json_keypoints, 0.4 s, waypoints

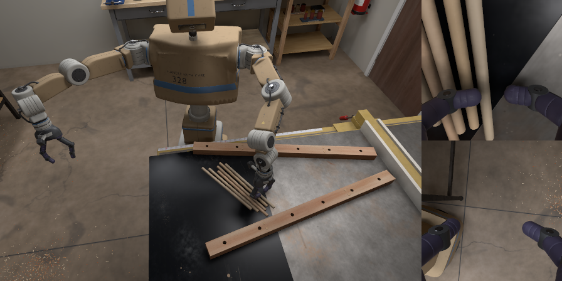R 525 -482 145, 24 17 -96, 32 -94 -9, 65, tips 0 -41 146, 0 41 147. L 531 339 6, 7 6 -100, -71 70 -1, 21, tips 0 20 130, 0 -17 128. Base. Camera 1113 209 987, -66 -9 -75, -11 99 -2
{"right": {"points": [495.9, -502.3, 259.7, 510.8, -441.4, 148.8, 538.3, -522.1, 141.2], "thumb": [0.0, -41.5, 145.6], "index": [0.0, 40.6, 146.7]}, "left": {"points": [523.2, 332.1, 125.8, 516.8, 353.7, 6.2, 545.9, 325.1, 6.4], "thumb": [0.0, 20.0, 130.3], "index": [0.0, -17.4, 128.1]}, "base": [0.0, 0.0, 0.000]}

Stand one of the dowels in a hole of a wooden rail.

{"right": {"points": [496.2, -501.6, 259.7, 511.0, -440.7, 148.7, 538.6, -521.7, 141.2], "thumb": [0.0, -41.6, 145.6], "index": [0.0, 40.9, 146.7]}, "left": {"points": [490.0, 365.0, 120.9, 481.5, 388.3, 1.4, 513.3, 357.1, 1.3], "thumb": [0.0, 19.9, 130.3], "index": [0.0, -21.7, 133.0]}}
